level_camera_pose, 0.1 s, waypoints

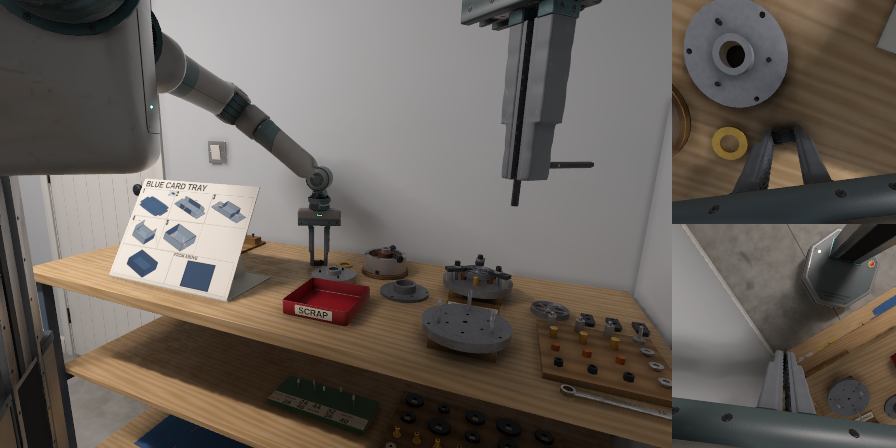R 155 19 318, 0 100 0, -42 0 91, 4. L -49 373 1152, -1 100 0, -100 -1 -4, 30. Base. Camera 390, 0 21 98, 100 -1 0
R539505330500600500458500591004 L488593538499600500400499496030 B500500500

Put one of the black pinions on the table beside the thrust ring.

R539505330500600500458500591000 L488593538500600500400500496000
